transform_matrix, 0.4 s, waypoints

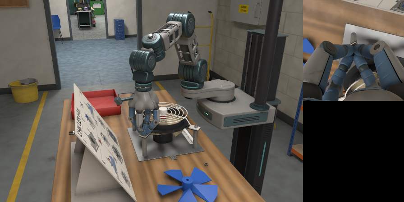R 533 301 120, 0 0 -100, -53 -85 0, 6, tips 0 -12 158, 13 0 158, 0 13 158, -13 0 158. Base. Camera 723 1159 597, -23 -90 -38, -97 25 -1
matrix: 0.849 -0.528 0.001 0.533 -0.528 -0.849 0.001 0.301 0.000 -0.001 -1.000 0.120; gripper: 0.006; thumb: 0.000 -0.012 0.158; index: 0.013 0.000 0.158; middle: 0.000 0.013 0.158; ring: -0.013 0.000 0.158
base: 0.000 0.000 0.000

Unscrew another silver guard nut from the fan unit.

matrix: 0.954 0.300 0.002 0.533 0.300 -0.954 0.003 0.301 0.002 -0.003 -1.000 0.117; gripper: 0.005; thumb: 0.000 -0.011 0.157; index: 0.011 0.000 0.158; middle: 0.000 0.012 0.157; ring: -0.012 0.000 0.157
